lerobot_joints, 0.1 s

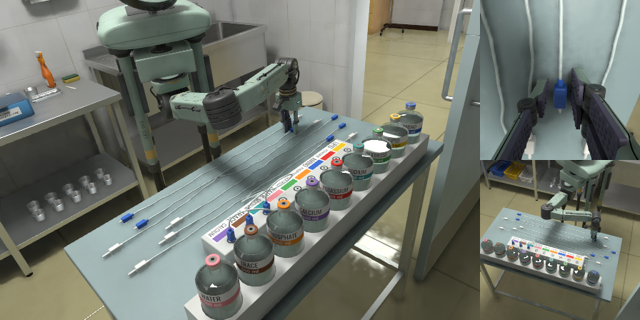R joints -10 102 -84 121 103 -85 13, 343 405 20, -4 6 -100, -88 -48 0, 26. Torso joints 585. Base. Camera 1464 -99 666, -82 21 -53, 31 94 -12
{"j1.pos": -10.3, "j2.pos": 102.2, "j3.pos": -83.8, "j4.pos": 120.6, "j5.pos": 102.8, "j6.pos": -85.0, "j7.pos": 12.7, "grip.pos": 21, "t1.pos": 584.9, "forward.pos": 0.0, "left.pos": 0.0, "turn_left.pos": 0.0}

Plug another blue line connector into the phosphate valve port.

{"j1.pos": -10.4, "j2.pos": 102.2, "j3.pos": -83.8, "j4.pos": 120.6, "j5.pos": 102.8, "j6.pos": -85.0, "j7.pos": 12.7, "grip.pos": 0, "t1.pos": 584.9, "forward.pos": 0.0, "left.pos": 0.0, "turn_left.pos": 0.0}
